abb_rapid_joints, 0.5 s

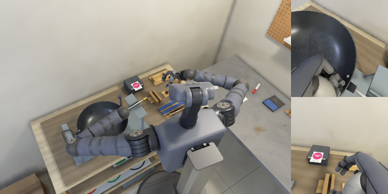R joints 61 56 -70 114 49 -51 77, 560 -150 244, 6 48 -88, 100 -8 2, 40, tips 15 19 124, 24 75 125, 6 74 125, -10 40 66, -21 39 60. L joints 52 61 -75 134 34 -80 153, 458 190 191, 34 -57 -75, -44 -80 41, 0, tips 21 -44 80, 17 -48 125, 6 -44 74, -10 -40 66, -22 -39 60. Torso joints 772. Base. Camera -412 401 1478, 57 -24 -78, -36 -93 2
T_ROB_R: MoveAbsJ [61.1,56.3,-70.4,113.6,48.7,-51.1,77.1], vmax, fine, tool0;
T_ROB_R: g_MoveTo 40.5;
T_ROB_R: Set_thumb [14.6,19.0,124.0];
T_ROB_R: Set_index [23.8,74.5,125.3];
T_ROB_R: Set_middle [6.1,74.5,125.4];
T_ROB_R: Set_ring [-10.1,39.8,66.3];
T_ROB_R: Set_little [-21.0,39.4,59.7];
T_ROB_L: MoveAbsJ [52.2,61.4,-74.9,133.5,33.5,-79.7,152.9], vmax, fine, tool0;
T_ROB_L: g_MoveTo 0.0;
T_ROB_L: Set_thumb [21.0,-44.2,80.5];
T_ROB_L: Set_index [17.2,-47.8,124.5];
T_ROB_L: Set_middle [6.3,-43.6,74.3];
T_ROB_L: Set_ring [-9.8,-40.1,66.2];
T_ROB_L: Set_little [-22.0,-38.7,59.6];
Set_torso [771.8];
Set_base [0.0,0.0,0.0];

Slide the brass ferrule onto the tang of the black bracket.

T_ROB_R: MoveAbsJ [70.4,55.2,-73.5,98.1,52.3,-63.8,61.5], vmax, fine, tool0;
T_ROB_R: g_MoveTo 40.8;
T_ROB_R: Set_thumb [14.7,18.8,124.0];
T_ROB_R: Set_index [23.8,74.6,125.3];
T_ROB_R: Set_middle [6.1,74.8,125.4];
T_ROB_R: Set_ring [-10.2,39.7,66.3];
T_ROB_R: Set_little [-20.7,39.5,59.7];
T_ROB_L: MoveAbsJ [52.3,61.3,-74.9,133.6,33.6,-79.8,152.9], vmax, fine, tool0;
T_ROB_L: Set_thumb [20.9,-44.3,80.5];
T_ROB_L: Set_index [17.1,-47.6,124.5];
T_ROB_L: Set_middle [6.3,-44.0,74.4];
T_ROB_L: Set_ring [-9.8,-40.1,66.1];
T_ROB_L: Set_little [-22.2,-39.1,60.4];
